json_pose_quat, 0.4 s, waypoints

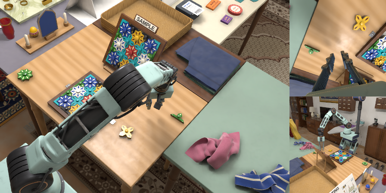R 593 -14 88, 12 14 -98, -75 66 1, 28. Base. Camera -65 -393 1142, 50 33 -80, 65 -76 9
{"arm": {"position": [0.593, -0.014, 0.088], "rotation": [0.084, -0.410, 0.907, 0.041], "gripper": 0.028}, "base": [0.000, 0.000, 0.000]}

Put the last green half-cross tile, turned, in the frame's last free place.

{"arm": {"position": [0.657, -0.095, 0.071], "rotation": [0.015, -0.181, 0.983, 0.004]}}
